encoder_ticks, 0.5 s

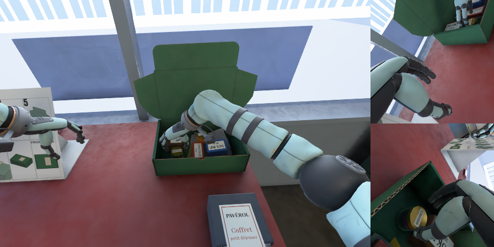R joints 92 18 -56 57 113 -76 -31, 598 112 869, 19 3 -98, -17 98 0, 50, tips 12 8 105, 18 70 105, 3 70 105. L joints 92 115 -76 121 117 -55 23, 475 372 967, 0 0 -100, -94 35 0, 53, tips 13 -7 104, 18 -72 105, 3 -72 105. Torso joints 154. Base. Head 8 24. Camera 217 15 1277, 78 13 -62, 13 -99 -3
3096,2248,1416,2701,3329,1179,1695,50,12,8,105,18,70,105,3,70,105,3093,3355,1186,3423,3376,1425,2312,53,13,-7,104,18,-72,105,3,-72,105,154,0,0,2048,2139,2322

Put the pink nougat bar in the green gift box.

3146,2277,1410,2746,3334,1199,1780,50,12,8,105,18,70,105,3,70,105,3093,3355,1186,3423,3376,1425,2311,53,13,-7,104,18,-72,105,3,-72,105,154,0,0,2048,2138,2322
